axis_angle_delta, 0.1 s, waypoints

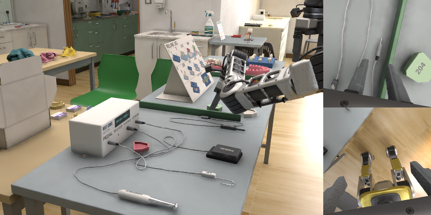R 278 -24 301, 0 0 -100, 0 -100 0, 110. L 590 78 67, 34 17 -93, 58 -81 7, 30. Camera -377 977 494, 79 -53 -32, -55 -83 1

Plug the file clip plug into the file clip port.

right position: 0.0 0.0 0.0; rotation: 0.02 -0.01 -1.00 0.5
left position: 0.5 0.9 -1.0; gripper: 1.5
